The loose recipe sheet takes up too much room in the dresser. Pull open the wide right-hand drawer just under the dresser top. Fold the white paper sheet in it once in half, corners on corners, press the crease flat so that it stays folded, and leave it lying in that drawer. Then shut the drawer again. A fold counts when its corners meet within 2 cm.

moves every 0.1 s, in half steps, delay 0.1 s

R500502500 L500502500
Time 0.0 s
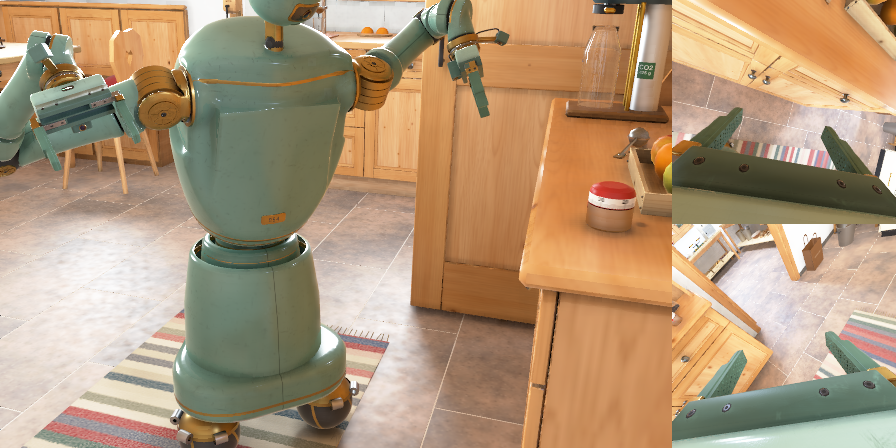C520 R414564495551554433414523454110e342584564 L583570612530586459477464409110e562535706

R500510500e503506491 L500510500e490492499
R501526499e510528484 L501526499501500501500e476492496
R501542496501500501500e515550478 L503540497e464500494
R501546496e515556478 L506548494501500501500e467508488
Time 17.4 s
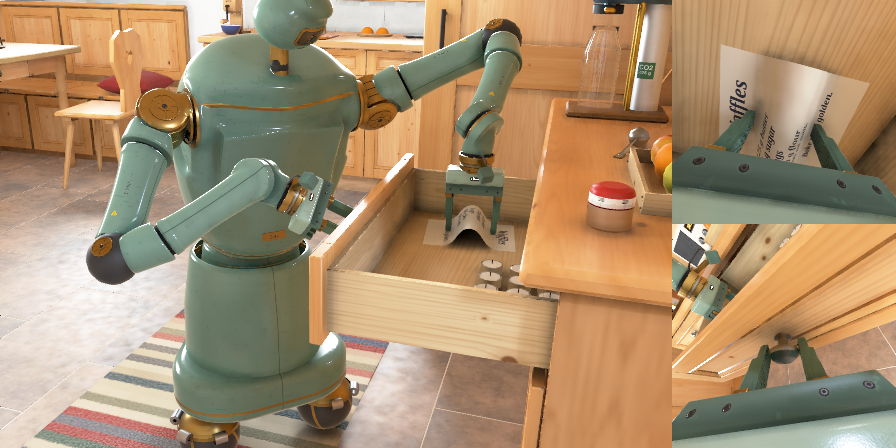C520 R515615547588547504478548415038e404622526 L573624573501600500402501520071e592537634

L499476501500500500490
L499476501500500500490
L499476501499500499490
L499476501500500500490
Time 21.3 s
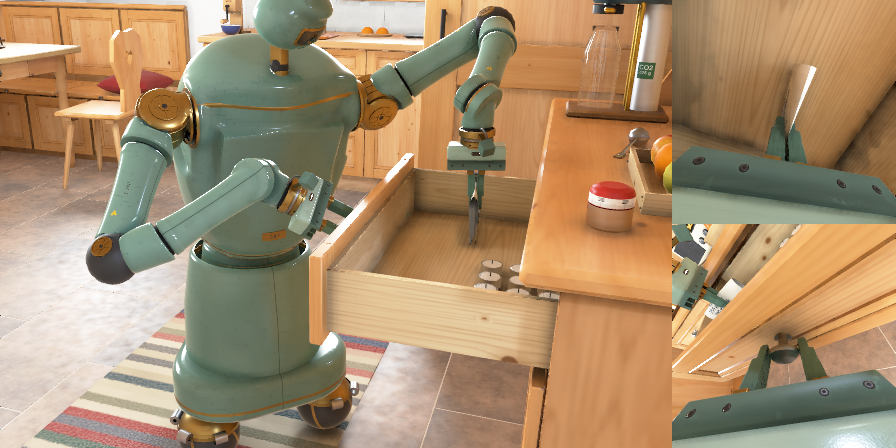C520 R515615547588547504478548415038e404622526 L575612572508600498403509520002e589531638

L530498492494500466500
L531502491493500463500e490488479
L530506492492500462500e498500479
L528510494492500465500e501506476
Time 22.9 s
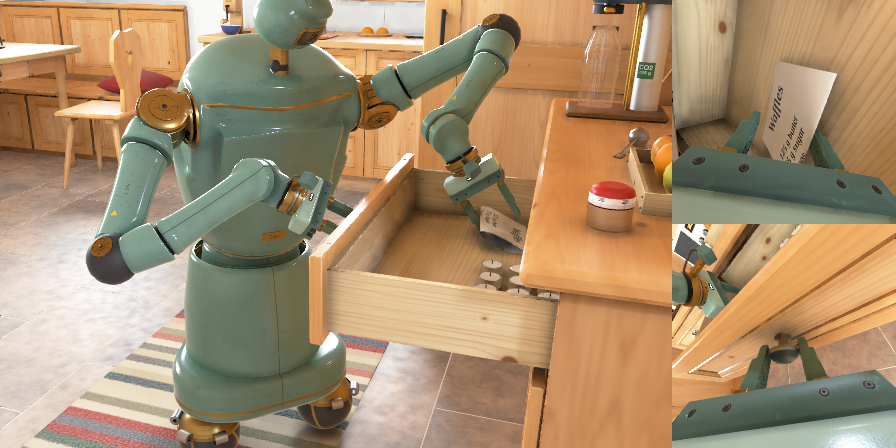C520 R515615547588546504478548415038e404622526 L587618568556582488420558516065e589534625

L489500503e501502501
L480500506e503506500
L470498508e503504497
L465494508501500501500e503502497
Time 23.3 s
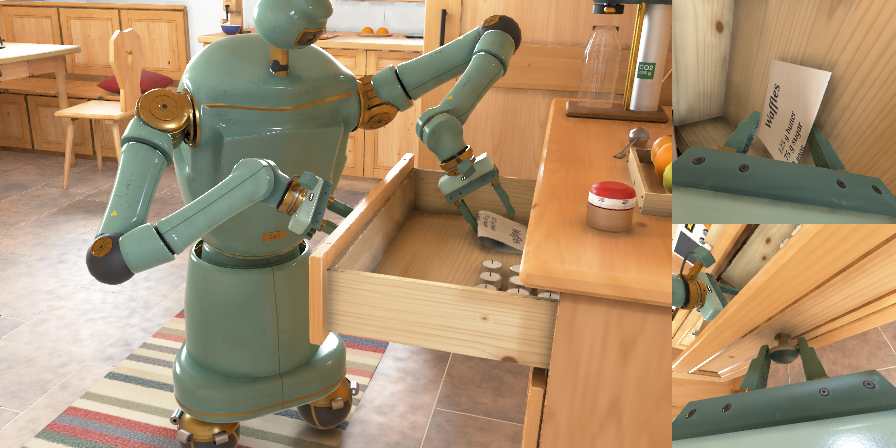C520 R515615547588546504478548415038e404622526 L584618569556582488420558516065e589535624

L463490509502500504500e500498500
L468484508503500511500e500494514
L475476506503500520500
L482470505503500523500
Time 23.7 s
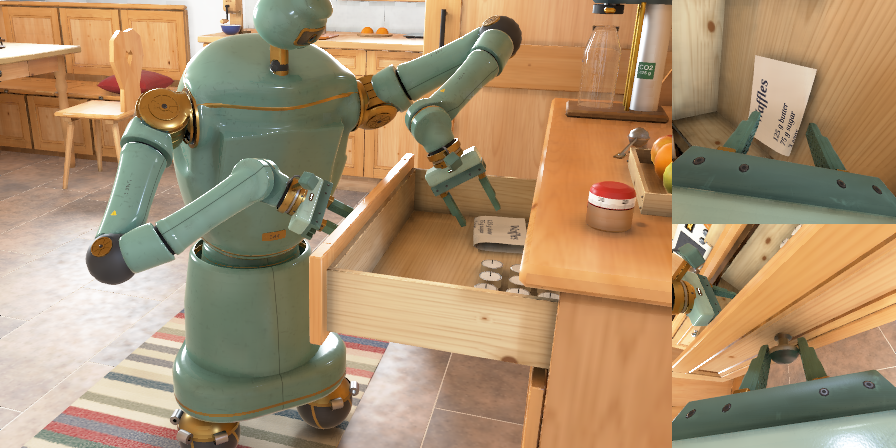C520 R515615547588546504478548415038e404622526 L576615571551585489417552518065e590535624

L487468505505500524500
L492472503505500521500
L494478500503500517500
L497488500499490510500
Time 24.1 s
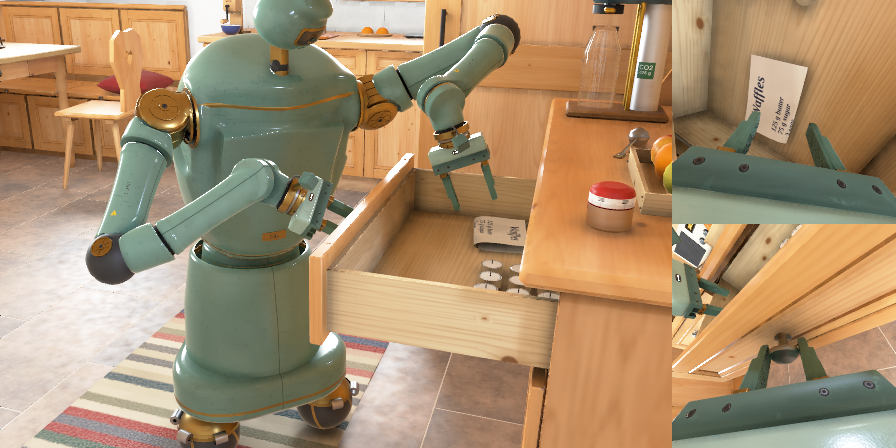C520 R515615547589546504478548415038e404622526 L574608571535593492409536519065e591535634

L499496501490470504500
L499502501480446503475
L499502501472422506500e489480503
L499500501468408508460
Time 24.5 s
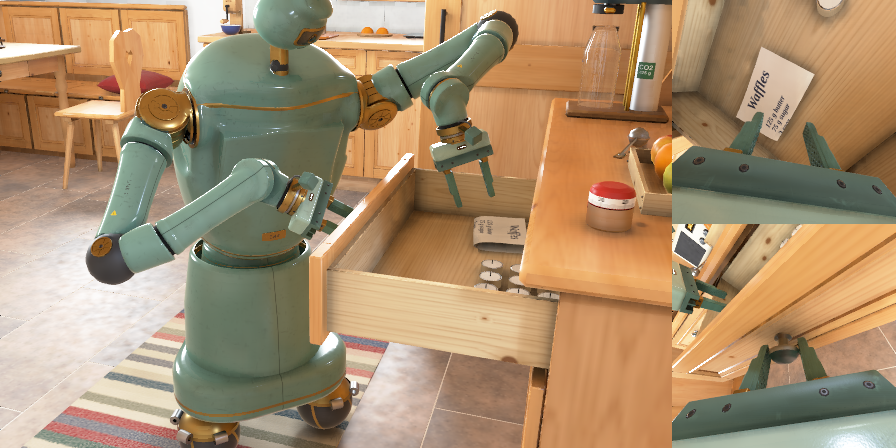C520 R515615547589546504478548415038e404622526 L574607571534594492406533488042e590533634

L500502503466402506475
L499502501465400508492e479470499
L499500501465400508500
L499500501469412506500e486482500
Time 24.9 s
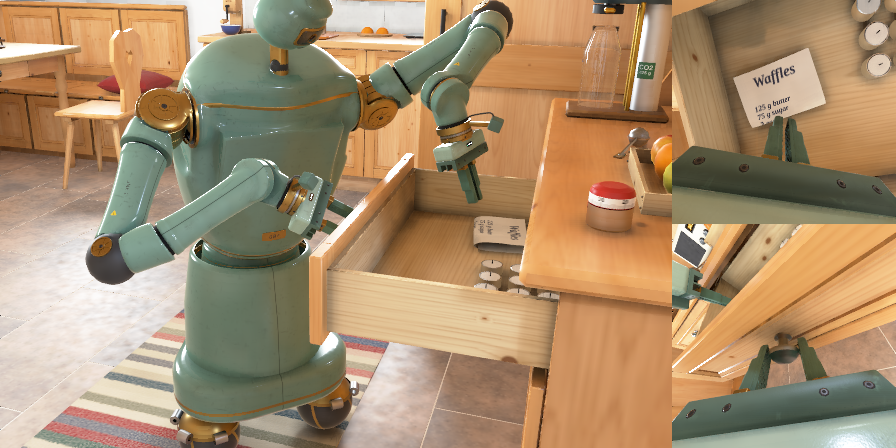C520 R515615547589546504478548415038e404622526 L574608571534594492440515422006e587528634

L499500501476432505500e499498501
L501502501486458503500
L501502501493480502500
L499502501
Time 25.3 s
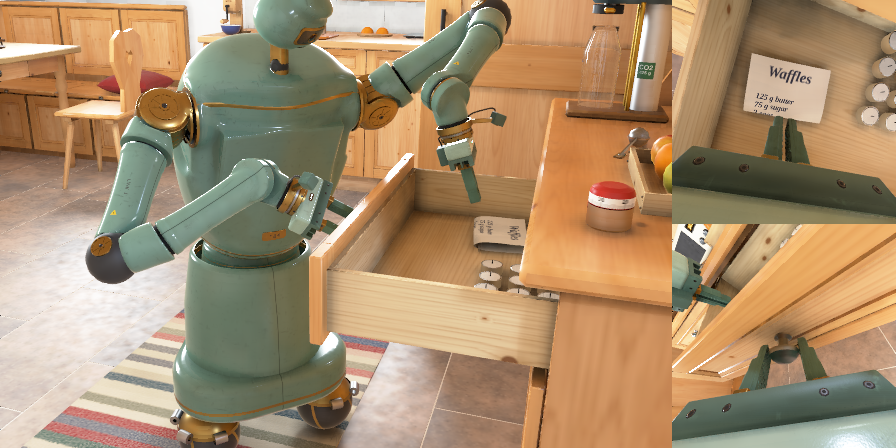C520 R515615547588546504478548415038e404622527 L574607571534594493480500402006e585526633

hold
hold
L501508501503500503500
L506518500503500506500
L510532498504498510500
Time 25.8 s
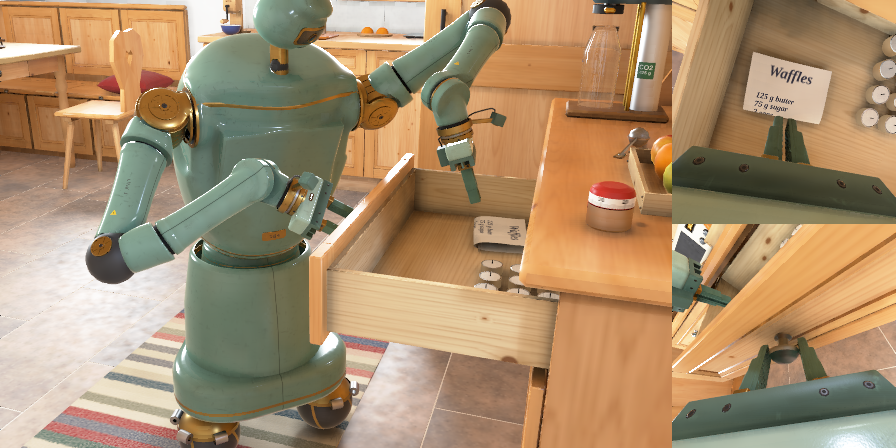C520 R515615547589546504478548415038e404622527 L574608571533594493480500402006e585526633

L514542497506496514500
L514550497506496514500
L513552498505498513500e521538492
L506546500502498507500e517532494
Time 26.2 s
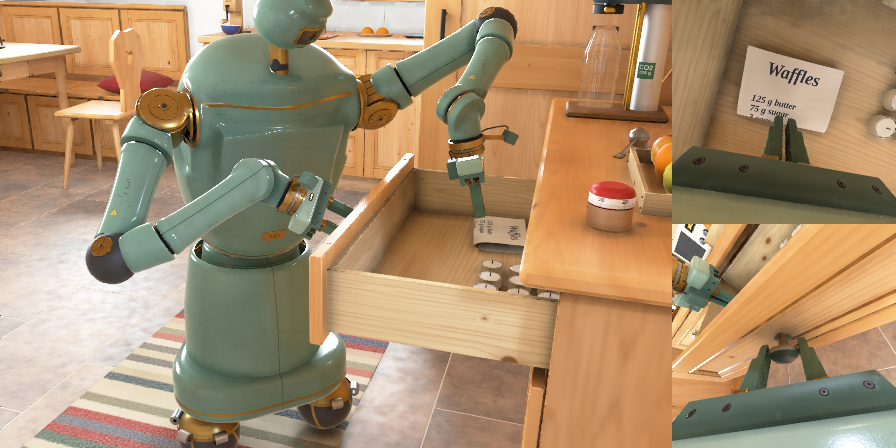C520 R515615547588546504478548415038e404622527 L577617570524597498482503402006e589532631

L501540501
L500530500499500501500
L499522501
L500514503500500500497
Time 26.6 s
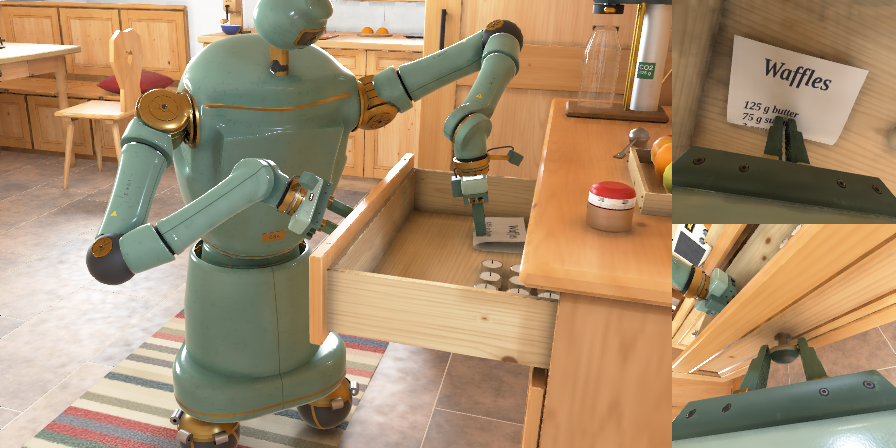C520 R515615547588546504478548415038e404622526 L578625570521598499482503402006e592538629

L499516504500500500516
L500516511
L503516517500500500524
L503516523
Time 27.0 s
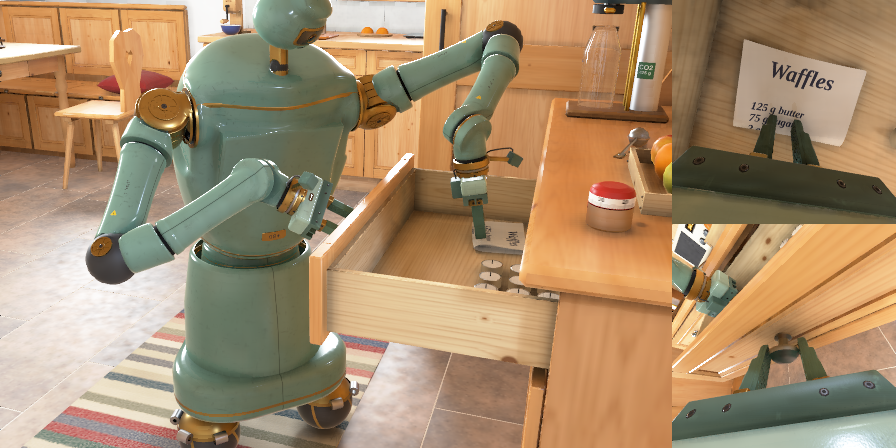C520 R515615547589546504478548415038e404622526 L578626571521598498482502402036e593538631

L505516524503500500517
L505516527
L503516523503500500497
L503514520500500500500
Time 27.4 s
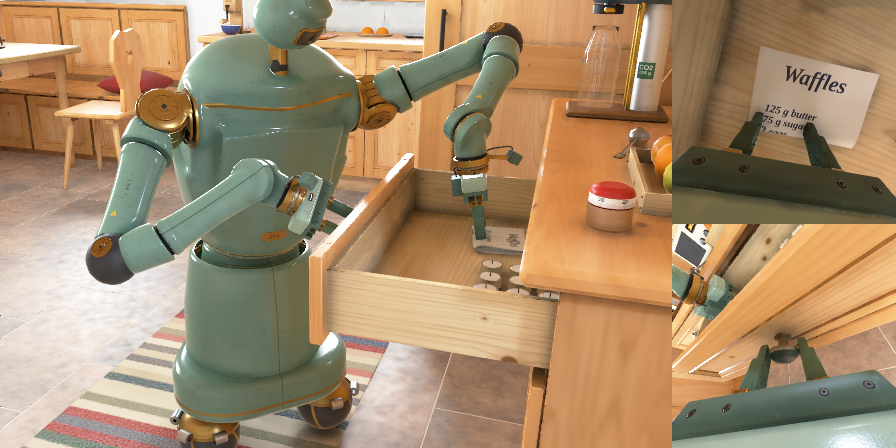C520 R515615547589546504478548415038e404623526 L578626574521598497482501402057e594540635

L503514511496498502519
L500514500
L498516490500500500537
L497516483
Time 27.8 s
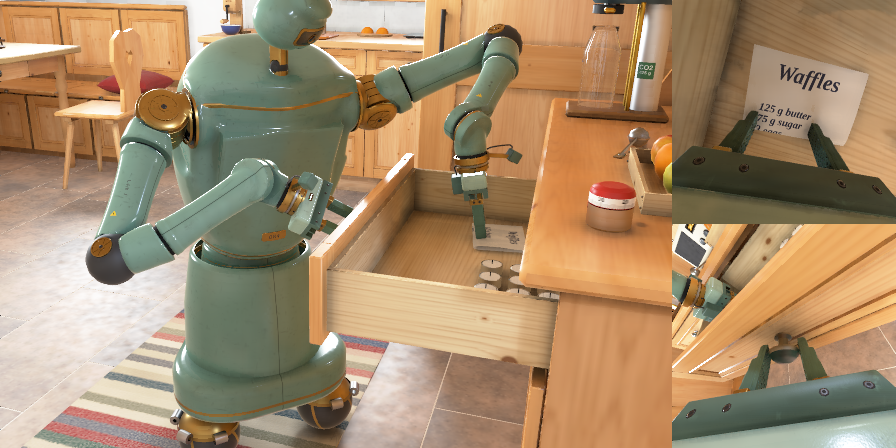C520 R515615547589546504478548415038e404623526 L579625575520598495483499402074e594540637

L497516483497500500517
L498514479
L498516482
L498516487
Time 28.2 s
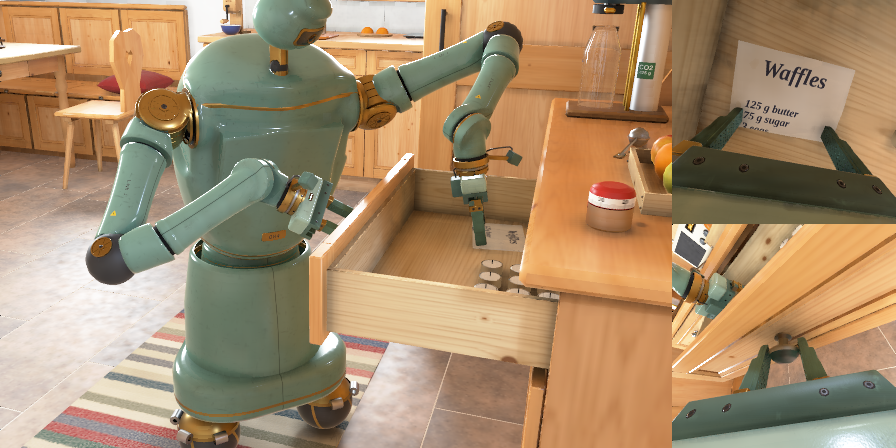C520 R515615547589546504478548415038e404622526 L578626571521598497482500402110e592538631

hold
hold
L499504499
L496490499494500500500
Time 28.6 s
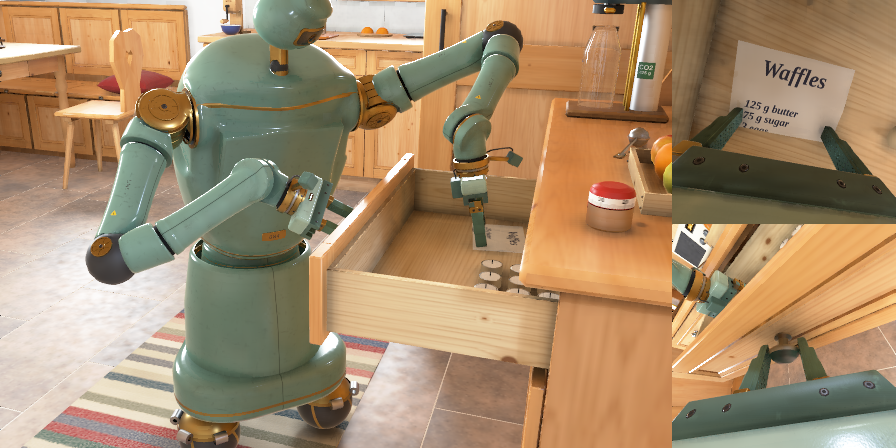C520 R515615547589546504478548415038e404622526 L578626570521598496482500402110e592538630

L494466500494498497500
L492442503496498493500
L489434503498500493500e482464522
L489438503500500494500
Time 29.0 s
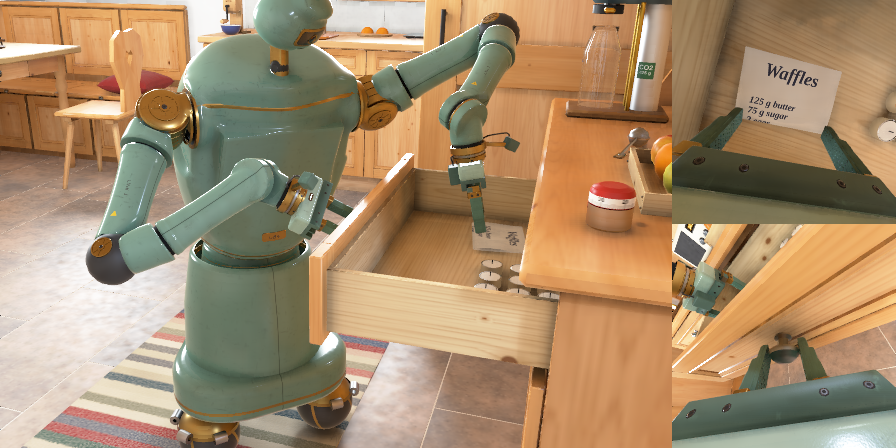C520 R515615547589546504478548415038e404622526 L576615570524597494483498402109e590532634

L492454503498500496500
L494470503
L497486503
L499496501501498499500
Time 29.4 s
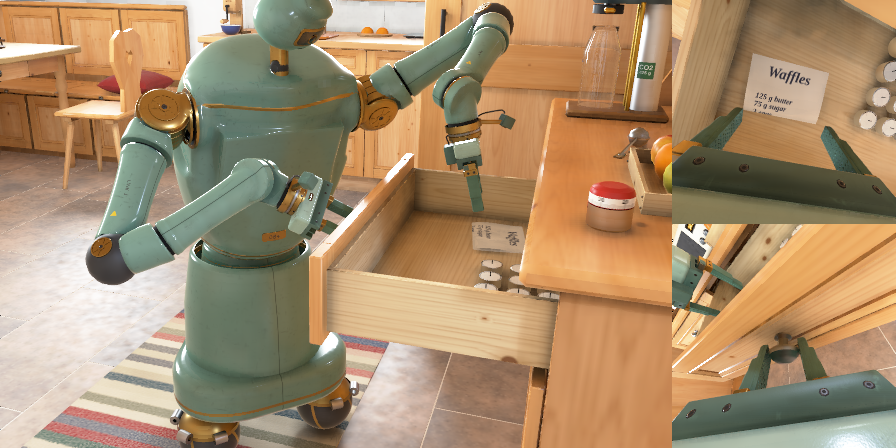C520 R515615547589546504478548415038e404622526 L575607571526596493483498402109e587529636

hold
L499502501500500500500
hold
L499492501500504497500
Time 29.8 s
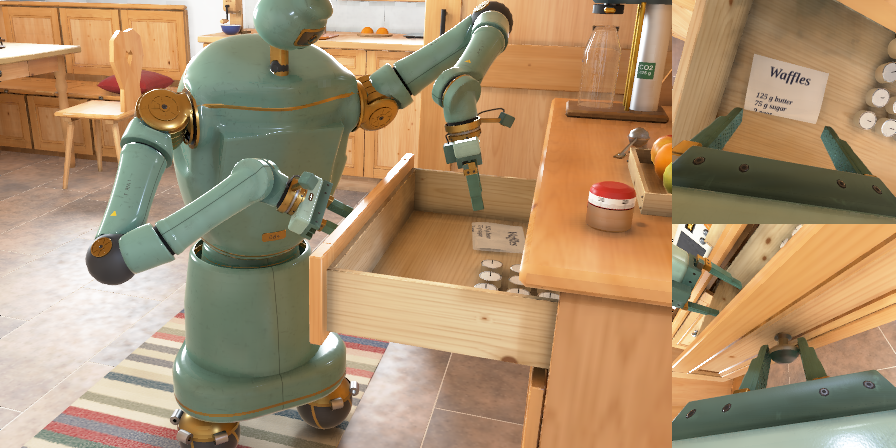C520 R515615547589546504478548415038e404622526 L575607571526596494483498401109e587528636

R501498501 L499480501498508493500
R513498498 L496462502497514489500
R527498492 L494448503497520486500
R549498486 L493440502497522483500
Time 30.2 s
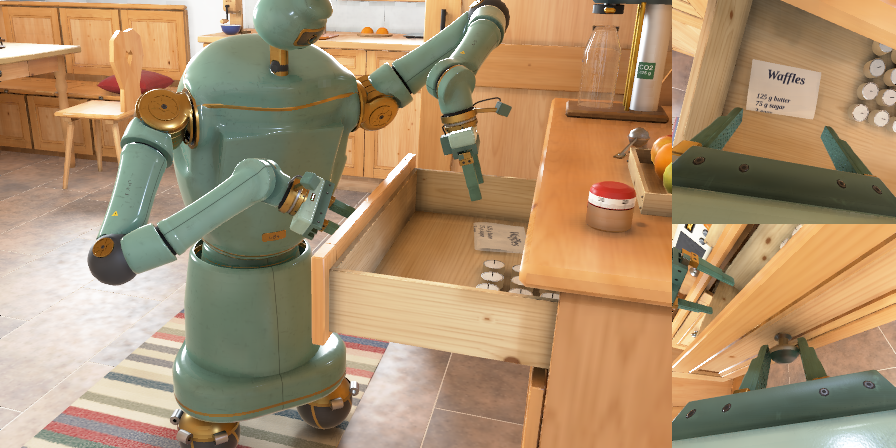C520 R517615547588546504478548415038e405622526 L574601571531594490475498403109e586526638

R566500480500502500500 L493440499495522479500
R581500475 L491444495491522478500
R587500472 L493448493490520476500
R590500472 L493452490488520475500
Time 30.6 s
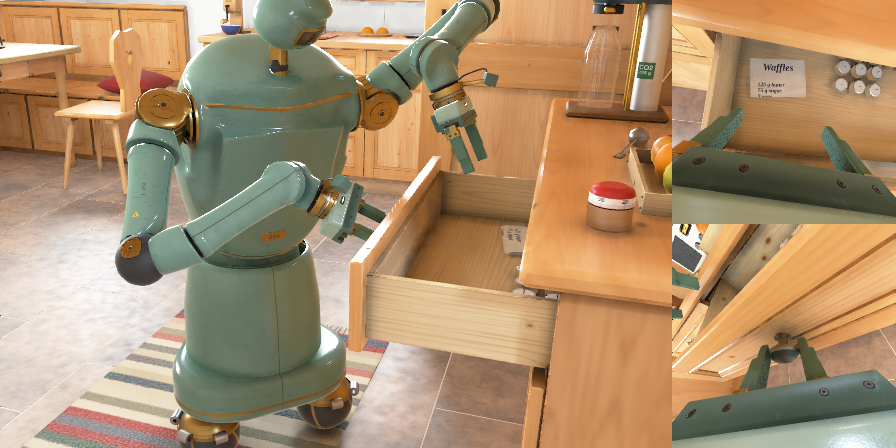C520 R534614541588547504478548415038e422622525 L572586570545587478458498409109e580519644

R588500474 L491456489487518476500
R588500474 L490456490485518478500
R590500472 L490456490485518475500
R590500472 L491458489487516476500
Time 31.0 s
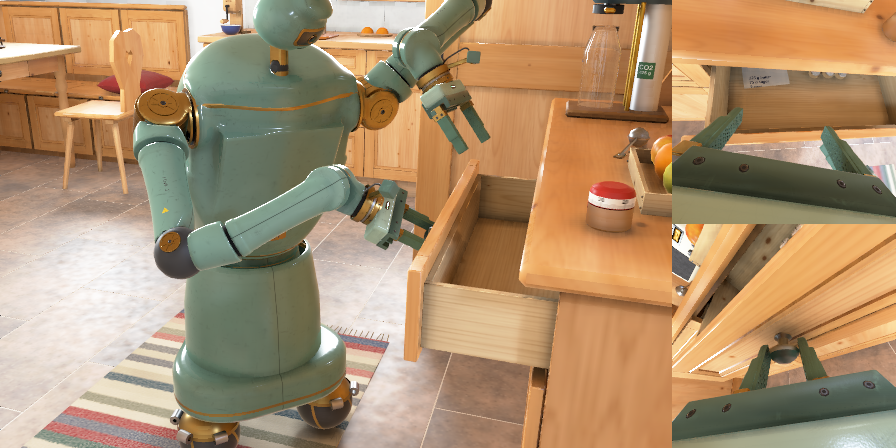C520 R552614535588546504479548415038e435619526 L570577567554576464447498415109e577517646

R588500474 L493464490488514480500
R588500474 L494472494491512486500
R587500472 L494484497494508492500
R581500475 L499492499
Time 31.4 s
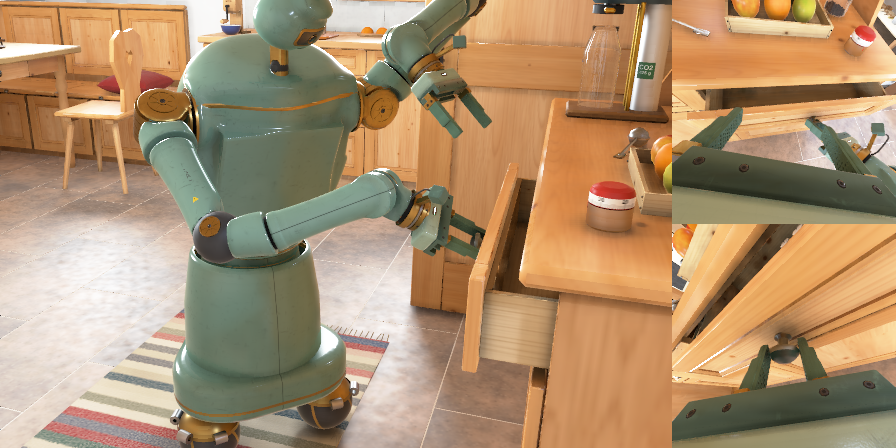C520 R571614529589546505479549415038e451613529 L568569566560565453439500421109e575515649

R572500477 L500498500499500499500
R552500483
R535500489499502501500
R527500492
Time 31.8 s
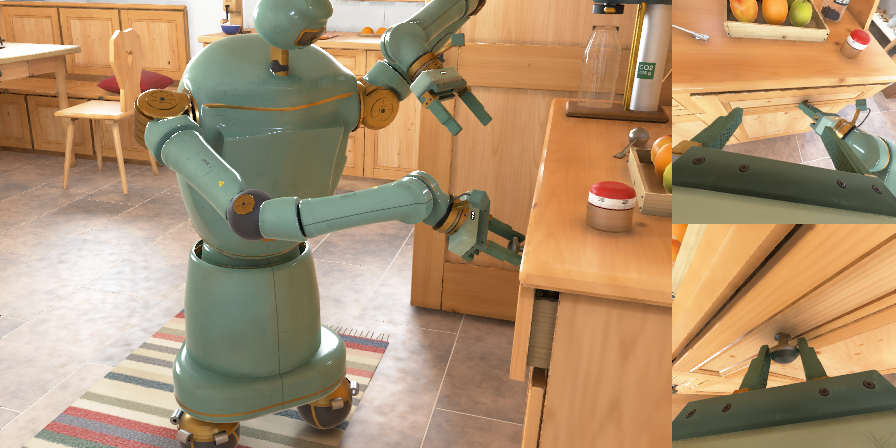C520 R586614524589546505480549415038e467603536 L568569565560564452438500421109e574514649

R525500491
R520500494
R515500495
R510500496
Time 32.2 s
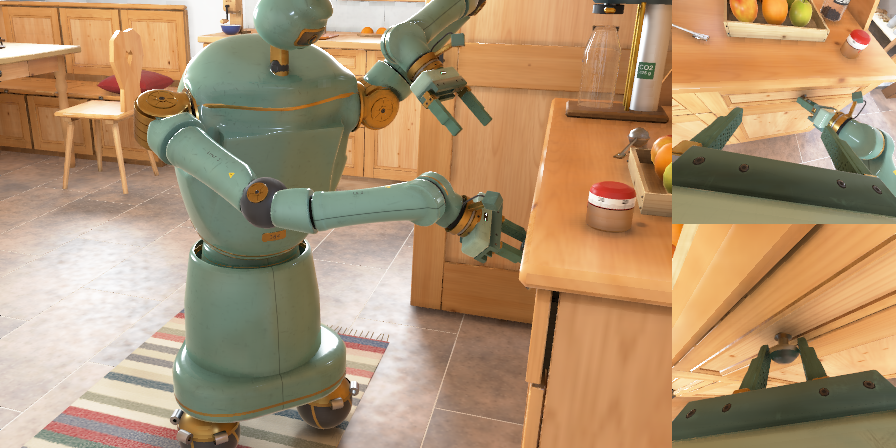C520 R590614523589546506480549415038e472599539 L568569565560564452438500421109e574514649

R508500497500502500500
hold
R504500498
R504500498
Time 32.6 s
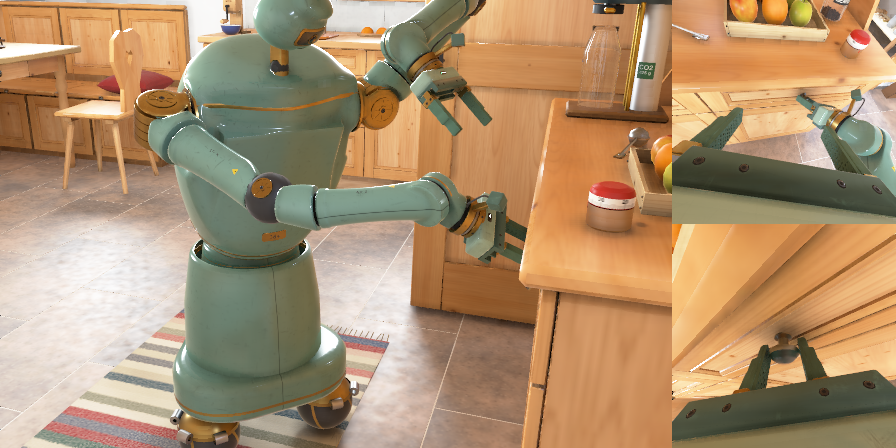C520 R591614523589546506480549415038e473598540 L568569565560564452438500421109e574514649

R504500498
R506500497
hold
hold
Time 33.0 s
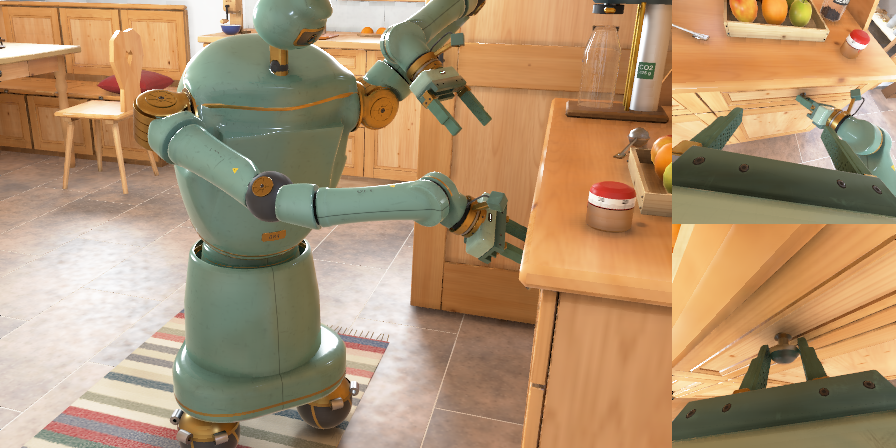C520 R591614523589546506480549415038e474597541 L568569565560564452438500421109e574514649

R500502500500500500500
hold
L499502501
R501502501
R500502500
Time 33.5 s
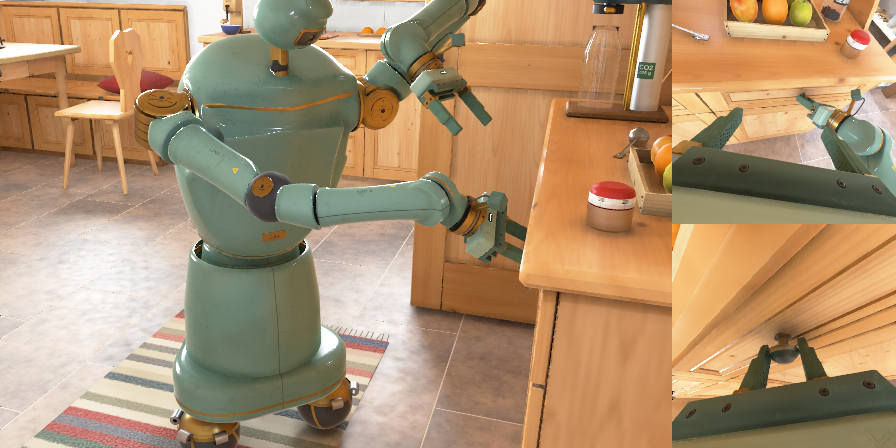C520 R591614523588546506480549415038e474598540 L568569565560564452438499421109e574514649

hold
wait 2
R500502500500500500532
hold
hold
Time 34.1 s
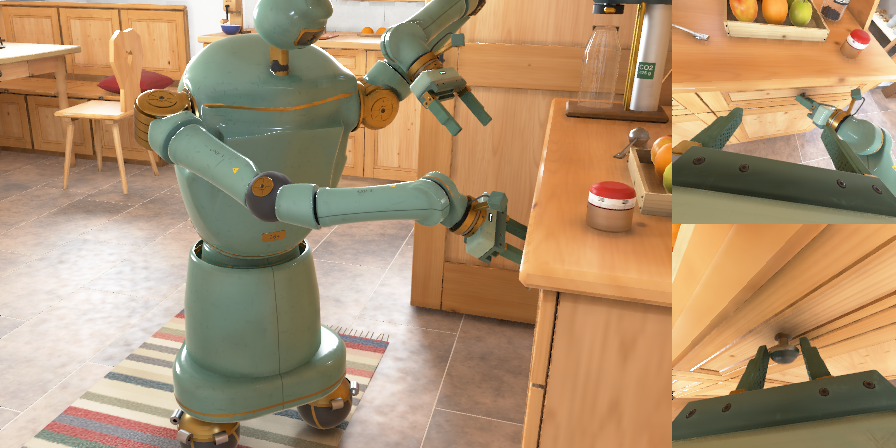C520 R592614523589546506480549415059e474598540 L568569565560564452438499421109e574514649

hold
hold
R497498500
R494494497499502499500
R484490496
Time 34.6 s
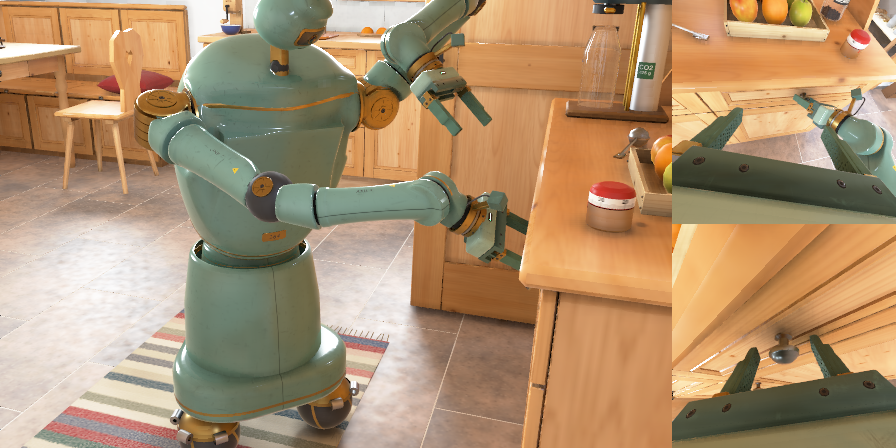C520 R591613522589546505480549415070e473598540 L568569565560564452438499421109e574514649

R472486498
R458480504
R448476511
R440476520
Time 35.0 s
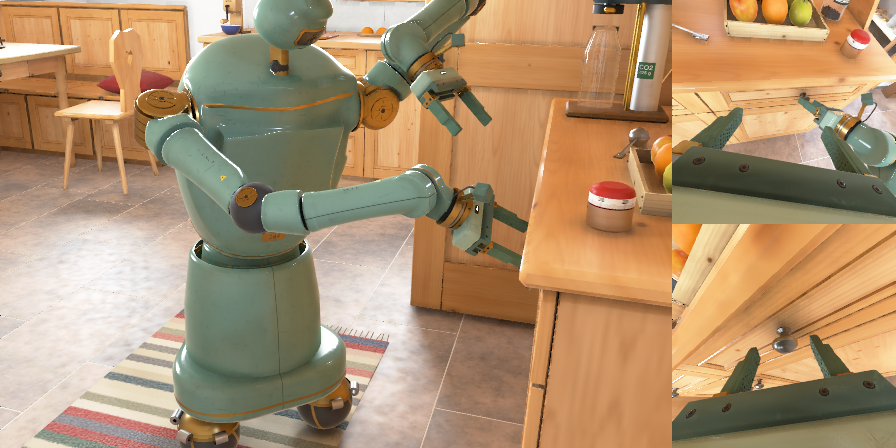C520 R584610523589546504479548415070e467601535 L568569565560564452438499421109e574514649

R434474529
R433474533
R436476533501498501500
R450482527
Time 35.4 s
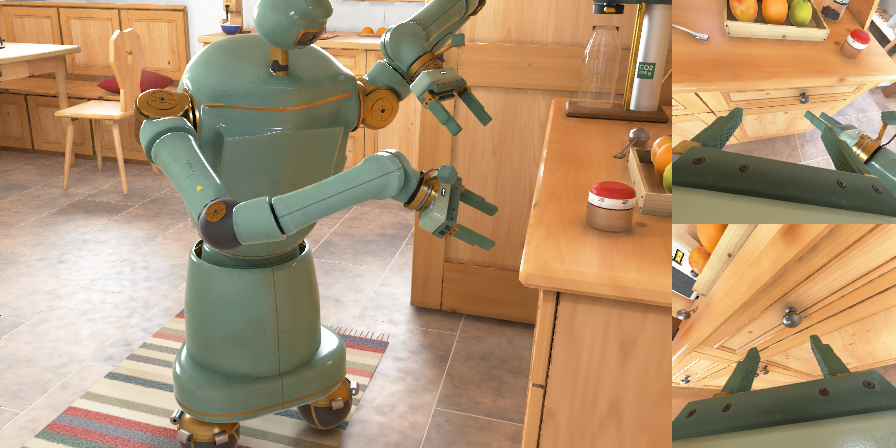C520 R570604528589546504479548415070e455606527 L568569565560564452438499421109e574514649

R465488519
R482494510
R493498504
hold
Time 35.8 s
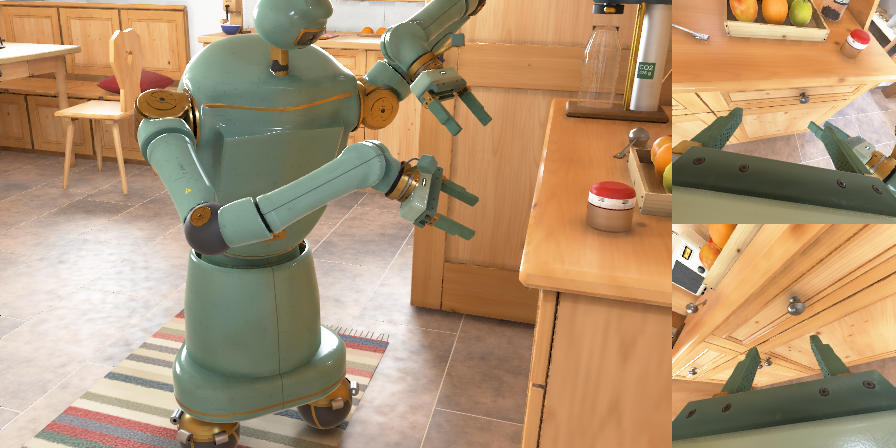C520 R564602532589546505479548415070e449607524 L568569565560564452438499421109e574514649

hold
hold
hold
hold
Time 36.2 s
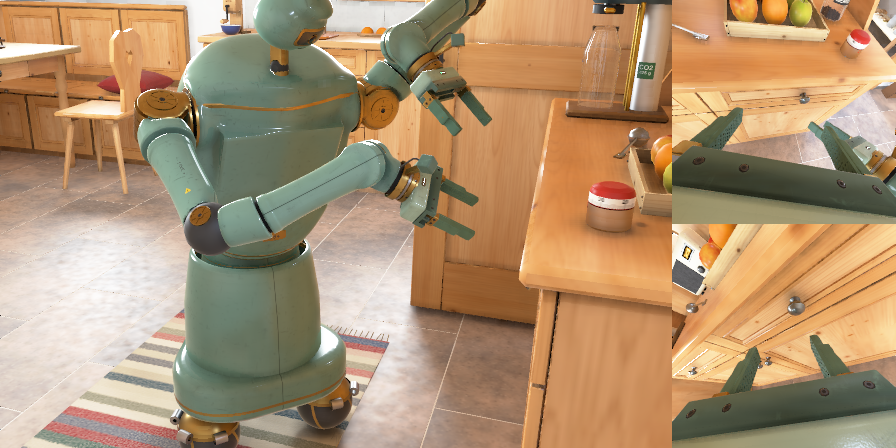C520 R564602532589546505479548415070e449607524 L568569565560564452438499421109e574514649

hold
hold
hold
hold
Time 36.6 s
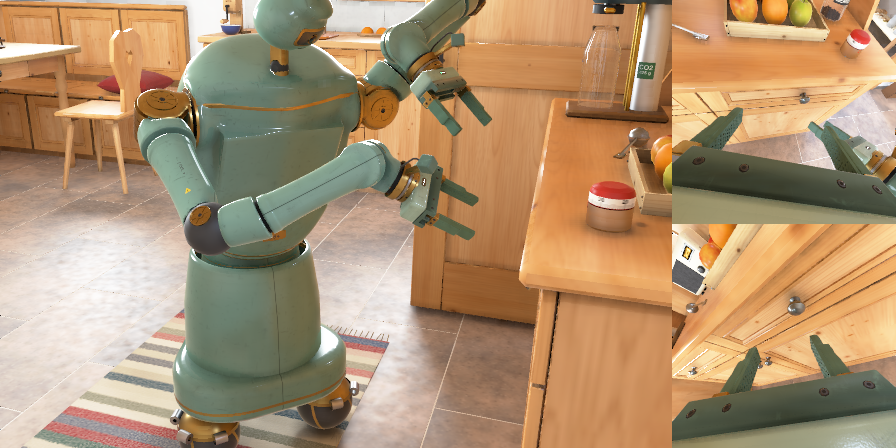C520 R564602532589546505479548415070e449607524 L568569565560564452438499421109e574514649

done
